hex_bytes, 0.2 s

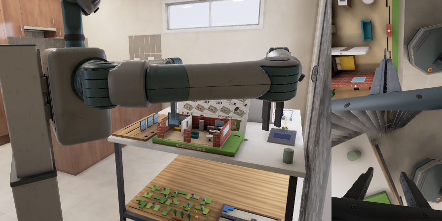R 405 301 911, 0 100 0, -84 0 -55, 66. L 35 340 1219, -1 100 0, -34 0 -94, 3. Base. Camera 478, 0 25 97, 100 2 0

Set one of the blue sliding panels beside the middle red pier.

8008008008008008007C687480B9568057F08CAFFD800800800
